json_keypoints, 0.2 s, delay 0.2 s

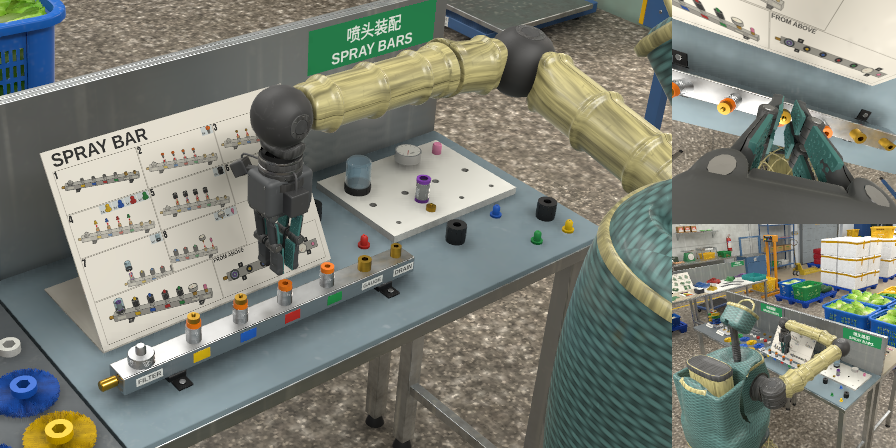R 638 123 115, 0 0 -100, -14 -99 0, 13. Base. Camera -344 1092 1050, 56 -63 -54, -72 -69 4
{"arm": {"points": [637.2, 123.0, 235.2, 640.1, 139.5, 115.2, 635.4, 106.5, 115.2]}, "base": [0.0, 0.0, 0.000]}

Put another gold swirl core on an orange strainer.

{"arm": {"points": [631.8, 123.6, 233.2, 634.5, 137.8, 113.2, 630.5, 109.2, 113.2]}}
